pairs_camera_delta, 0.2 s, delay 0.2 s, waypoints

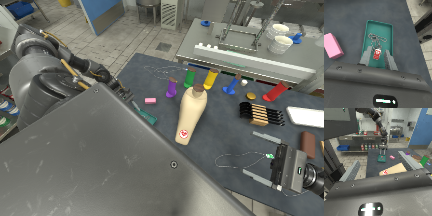R 273 137 385, -89 -35 30, 42 -87 24, 110. L -160 23 755, 58 74 35, -61 68 -42, 36. Camera 699, 0 -53 -85

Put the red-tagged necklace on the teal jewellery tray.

R: position x=+0 y=+0 z=+0 | L: position x=-21 y=-53 z=-54 rotation rx=-0.4 ry=+0.6 rz=-0.5 grip=+51
